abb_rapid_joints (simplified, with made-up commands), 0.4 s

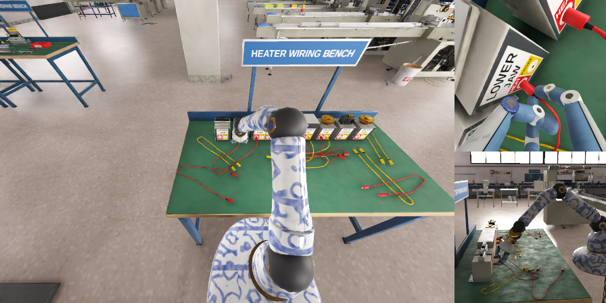R joints 3 46 17 90 -54 20 -128, 704 78 49, 53 -2 -85, -85 -2 -53, 20, tips 0 28 101, 10 10 145, -8 10 144. Torso joints 539. Base. Head 0 49. Camera 17 151 711, 66 0 -75, 0 -100 0
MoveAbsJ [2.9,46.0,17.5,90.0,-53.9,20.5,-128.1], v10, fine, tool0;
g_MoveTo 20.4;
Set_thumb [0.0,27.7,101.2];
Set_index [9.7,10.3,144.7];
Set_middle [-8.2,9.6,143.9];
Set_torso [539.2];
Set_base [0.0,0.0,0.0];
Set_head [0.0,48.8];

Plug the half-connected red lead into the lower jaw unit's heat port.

MoveAbsJ [3.6,47.9,18.8,86.5,-53.1,22.2,-129.9], v40, fine, tool0;
g_MoveTo 8.8;
Set_thumb [0.0,27.8,99.5];
Set_index [3.6,4.4,141.9];
Set_middle [-1.3,2.7,140.1];
Set_base [-0.1,0.0,0.0];
